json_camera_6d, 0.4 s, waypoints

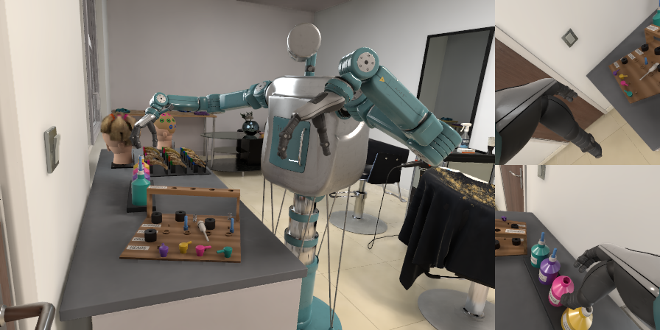R -430 -87 1380, 17 99 -1, -68 11 -73, 59, tips 15 11 124, 24 86 125, 6 85 125. L 131 -31 737, -6 97 24, 93 -3 36, 96, tips 15 12 123, 21 -106 124, 4 -106 125. Base. Camera 476, 6 -97 -24
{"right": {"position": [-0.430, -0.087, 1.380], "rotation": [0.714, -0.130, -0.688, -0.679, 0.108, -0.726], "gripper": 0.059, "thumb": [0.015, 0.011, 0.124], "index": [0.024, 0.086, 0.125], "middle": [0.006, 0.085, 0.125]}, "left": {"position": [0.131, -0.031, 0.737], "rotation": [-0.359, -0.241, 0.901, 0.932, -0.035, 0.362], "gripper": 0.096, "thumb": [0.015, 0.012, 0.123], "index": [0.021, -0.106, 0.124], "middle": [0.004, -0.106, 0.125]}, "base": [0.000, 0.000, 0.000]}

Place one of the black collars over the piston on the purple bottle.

{"right": {"position": [-0.363, -0.086, 1.300], "rotation": [0.868, -0.109, -0.485, -0.468, 0.152, -0.871], "gripper": 0.045, "thumb": [0.015, 0.016, 0.124], "index": [0.024, 0.077, 0.126], "middle": [0.006, 0.077, 0.125]}, "left": {"position": [0.131, -0.031, 0.736], "rotation": [-0.359, -0.242, 0.901, 0.932, -0.035, 0.362], "gripper": 0.096, "thumb": [0.015, 0.012, 0.123], "index": [0.021, -0.106, 0.124], "middle": [0.004, -0.106, 0.125]}, "base": [0.000, 0.000, 0.000]}
